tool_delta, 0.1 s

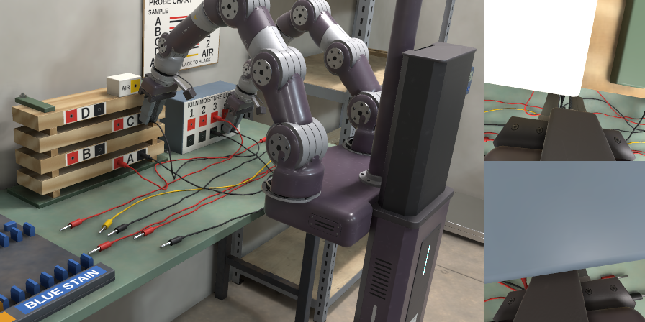R 5 600 1818, -30 93 22, 60 0 80, 24. L -217 486 1512, -30 93 22, 59 0 81, 24. Base. Camera 651, 3 37 93, 100 -7 0

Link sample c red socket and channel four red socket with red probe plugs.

R499501490 L499499489501501499500 B500500500
